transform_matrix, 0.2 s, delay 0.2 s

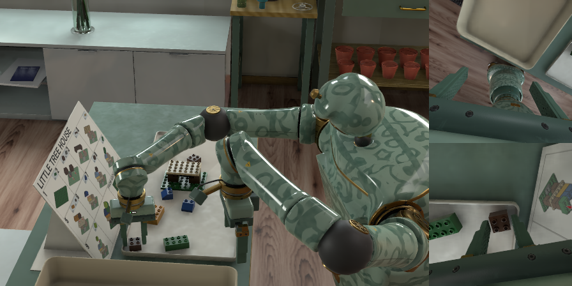R 656 -168 820, 0 0 -100, 100 -1 0, 38. L 462 164 1059, 0 0 -100, 0 -100 0, 110. Base. Camera 720 1307 2002, -16 -84 -52, -98 18 1
right matrix: 0.007 1.000 0.003 0.656 1.000 -0.007 -0.003 -0.168 -0.003 0.003 -1.000 0.820; gripper: 0.038
left matrix: 1.000 0.001 -0.001 0.462 0.001 -1.000 0.000 0.164 -0.001 0.000 -1.000 1.059; gripper: 0.110
base: 0.000 0.000 0.000

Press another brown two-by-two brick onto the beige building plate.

right matrix: 0.007 1.000 0.003 0.656 1.000 -0.007 0.006 -0.169 0.006 0.003 -1.000 0.822; gripper: 0.000
left matrix: 1.000 0.001 0.000 0.462 0.001 -1.000 0.000 0.164 0.000 0.000 -1.000 1.059
